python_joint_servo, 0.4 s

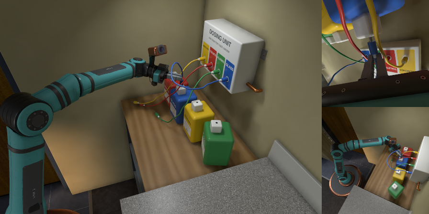R joints -23 16 86 -87 72 102, 901 135 1094, 65 -75 -11, 76 65 1, 8. Camera 339 -596 1630, 41 67 -61, 84 -53 -2
arm.servo_j([-0.410, 0.286, 1.505, -1.525, 1.249, 1.778])
arm.gripper.move(0.008)

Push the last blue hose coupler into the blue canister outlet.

arm.servo_j([-0.406, 0.295, 1.523, -1.503, 1.240, 1.788])
arm.gripper.move(0.000)
